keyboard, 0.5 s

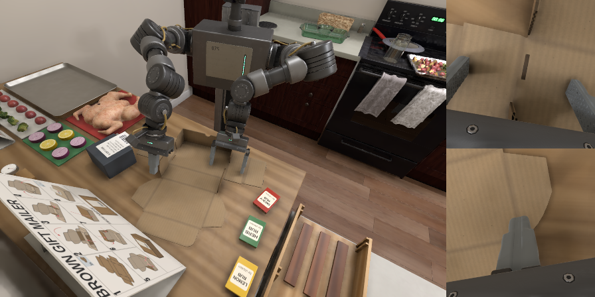R -190 566 449, -10 94 -33, -96 0 28, 0. L 53 624 527, -14 88 -46, -96 0 29, 109. Base. Camera 642, 5 71 70, 100 -6 0

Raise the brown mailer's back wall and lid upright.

R> d1 f36 w3
